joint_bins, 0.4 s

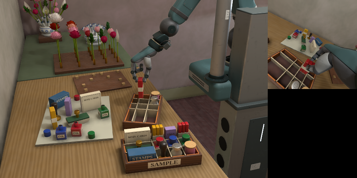R joints -84 6 138 -2 18, 81 433 148, -18 5 -98, 35 94 -1, 6, tips 16 33 124, 15 63 125, 7 45 62. Torso joints 618. Base. Camera -974 740 637, 87 -23 -44, -26 -96 -2

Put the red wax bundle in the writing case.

147 136 123 125 125 0 128 128 128 128 128 128 128 128 128 128 128 128 128
